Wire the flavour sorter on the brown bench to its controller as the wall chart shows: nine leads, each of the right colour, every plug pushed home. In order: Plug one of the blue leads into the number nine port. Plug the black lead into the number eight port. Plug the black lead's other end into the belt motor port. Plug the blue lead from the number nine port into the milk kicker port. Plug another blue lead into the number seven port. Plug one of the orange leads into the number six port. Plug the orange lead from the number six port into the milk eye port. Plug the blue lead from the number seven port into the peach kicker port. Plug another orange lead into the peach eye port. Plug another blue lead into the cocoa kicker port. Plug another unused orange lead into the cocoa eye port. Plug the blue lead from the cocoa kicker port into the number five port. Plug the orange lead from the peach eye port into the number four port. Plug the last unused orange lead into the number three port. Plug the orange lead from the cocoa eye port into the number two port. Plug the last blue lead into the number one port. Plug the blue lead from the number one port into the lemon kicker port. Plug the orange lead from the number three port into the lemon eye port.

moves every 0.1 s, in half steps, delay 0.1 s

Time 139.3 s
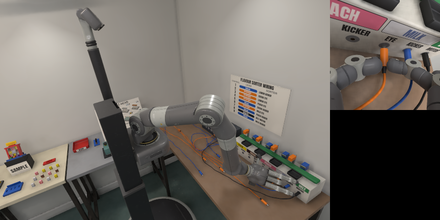C527 R619708414586550500528453416005t500484658i530598676m500512660r470594677e529579398

R501500496510482472500
R502498499507488481500
R506498502
R507498504
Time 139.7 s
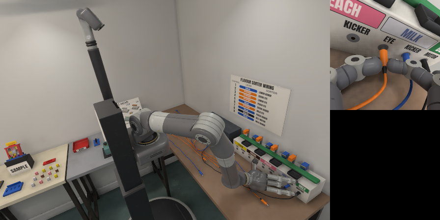C527 R619708413593536512529453417005t500484658i530598676m500512660r470594677e524591386

R507498504
hold
hold
Rt500503498m500495498
R504498501t500499500m500499500
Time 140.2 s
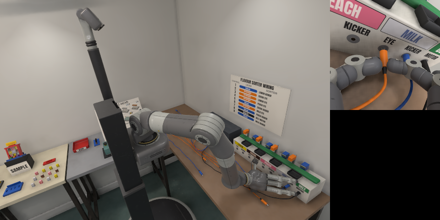C527 R619708414593535512529453417005t500484658i530598676m500513660r470594677e524592385

R502498501t500498500m500502500
R499500498499500502500t500497500m500503500
R493504494498502508500t500497500m500504500
R488508490496504513500
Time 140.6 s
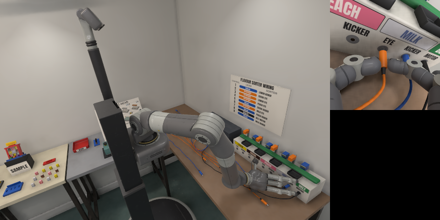C527 R619708413592537512530453417009t500482658i530598676m500514660r470594677e524591386

R484508489494504515500
R486508490494504515500t500501500i500511494m500501500r500513493
R491504493497504510500t500501500i500516490r500517491
Ri500516490r500519489
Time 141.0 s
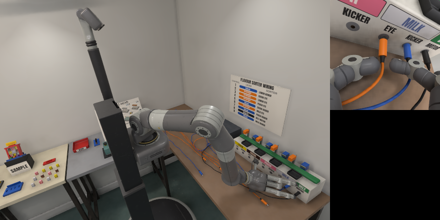C527 R616710411588546508532453418012t500481658i530603673m500516660r470601674e525586389

Ri500514490r500515489
Rt500504500i500513489m500496500r500514489
Rt500505500i500509492m500495500
R502500501t500505500m500495500
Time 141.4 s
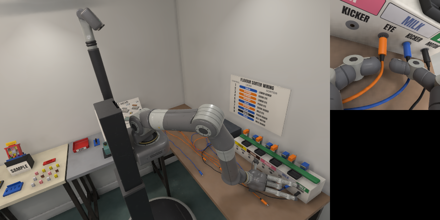C527 R616710411588547507532453417009t500483658i530621660m500515660r470619662e525585389

Rt500504500m500495500
Rt500504500m500495500
R500500500t500499500m500495500
Rm500494499
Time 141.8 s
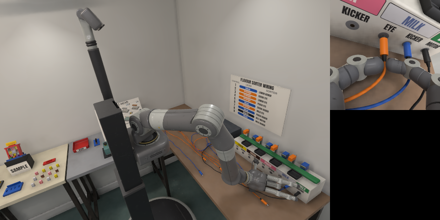C527 R616710411588547507532453417001t500486658i530624657m500511661r470624658e525585389

Rm500494499
Rm500494499
Rt500503498i500499501m500496497
Rt500505498i500495504m500495496r500496503
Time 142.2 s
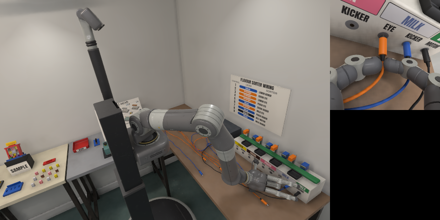C527 R616710411588547507532453417000t500483659i530624657m500507661r470624658e525585389

Ri500493506r500493506
R502500501i500492506r500493506
Ri500492506m500495497r500497503
Ri500492505r500498501
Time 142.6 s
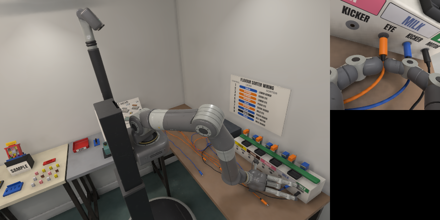C527 R616710411588547507532453417000t500485658i530617663m500508661r470616665e525585389

Rt500505498i500493505m500494497r500497502
Ri500493505m500493496r500494504
R502498501t500506497i500493504m500491495r500492505
R501494502i500492505r500492505
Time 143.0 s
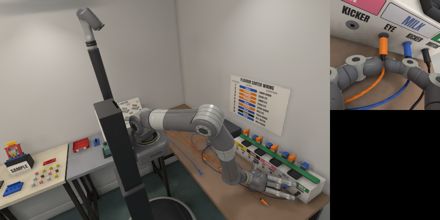C527 R616710411588547507532453418000t500485658i530608669m500508661r470611668e525585389

R503490503t500507497i500492505m500490495r500493504
R509492507i500493504r500493504
R516496509i500493503
R522496510r500495502
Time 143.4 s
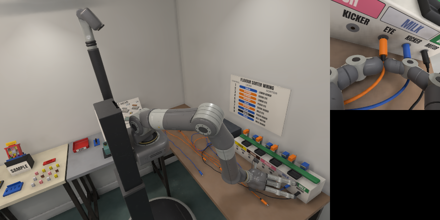C527 R616709412588547507532453417000t500485658i530599675m500508661r470602673e525584390

R524496511i500497501m500490494
R518498509r500497501
Rr500497501
hold
hold
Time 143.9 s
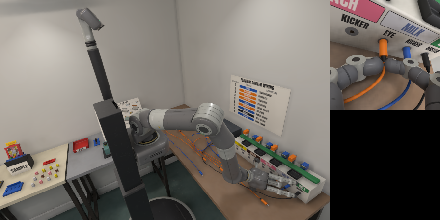C527 R618709412588547507532453417000t500485658i530595676m500509660r470596676e526584391

R508498502t500505498i500503499m500491496r500502499
R501498498t500501499i500513494m500498498r500513493
R497498497t500497500i500522488m500506500r500521488
R490494497t500496500i500516490m500508500r500522486
R483480501499504502500t500496500i500513490m500508500r500518487
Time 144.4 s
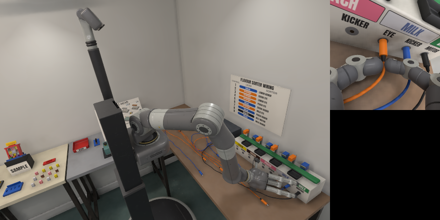C527 R617709412588547508532453418002t500485658i530608670m500510660r470607670e525584390

R477464506501508504500
R473454515502518507500i500508493m500502500
R469452520504528509500
R466454526505532512500
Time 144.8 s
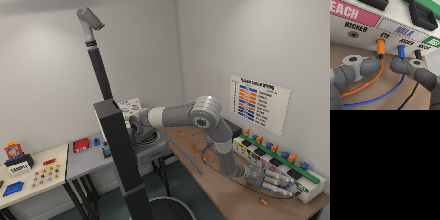C527 R613702413587549502527455415013t500481658i530615665m500517660r470624657e524575393

R462456531505534512500
R461458537505536512500i500506495
R459464543505536512500
R457472548507536512500
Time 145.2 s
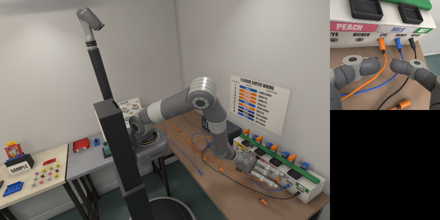C527 R604692419581557483508460409013t500481657i530616664m500517660r470625657e523561405

R456478552507536510500i500505496
R457484557508536508500i500505496
R456490560508536508500i500505496
R457496565508536508500i500504496e511488565
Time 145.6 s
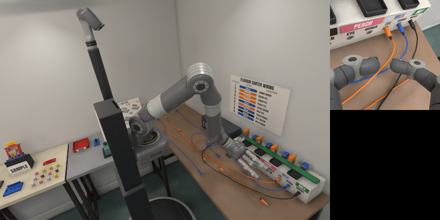C527 R595687429570564467486466407013t500481658i530621661m500517660r470625657e524552421

R457500565509536507500
R459506565511536505500
R460508568509536505500
R459512572507536504500e520514564
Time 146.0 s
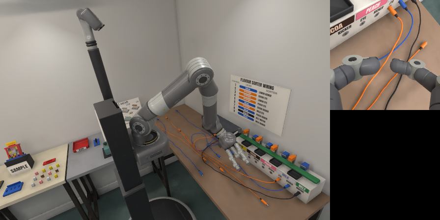C527 R585687443556569455463472411013t500481658i530624657m500517660r470625657e526550434

R459516572508536502500e521520560
R459520572508536500500e520524564
R461522574506536500500e518528567
R462524575505536497500e518532569
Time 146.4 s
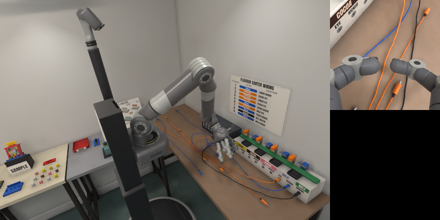C527 R575690458542573446441477422013t500481658i530624657m500517660r470625657e530554448

R463526573505536497500e515534571
R461528572503538497500e513538572
R461528572501536496500e511542574
R464530571499534498500e507546572
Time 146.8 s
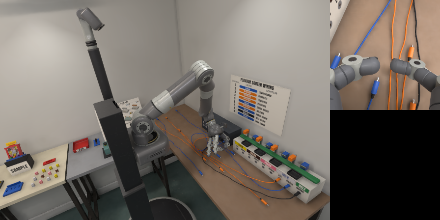C527 R566696474528574439421481441013t500481658i530624657m500517660r470625657e534561464

R467532566497534497500e505550570
R472532556497530497500
R477530544497524497500
R487518523498514499500
